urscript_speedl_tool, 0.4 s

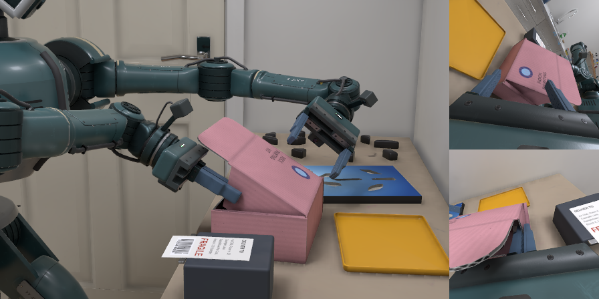R 13 309 972, 85 48 -21, -23 -2 -97, 2. L 166 293 1159, -40 39 -83, -77 -63 7, 92. Base. Camera 411, 0 24 97, 100 0 0

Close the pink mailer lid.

speedl(in_tool([0.000, 0.000, 0.000, 0.00, 0.00, 0.00]), a=5) # right
rq_move(247) # right
speedl(in_tool([0.014, 0.002, 0.037, 0.00, 0.00, 0.00]), a=5) # left
rq_move(41) # left
set_base([0.000, 0.000, 0.000])
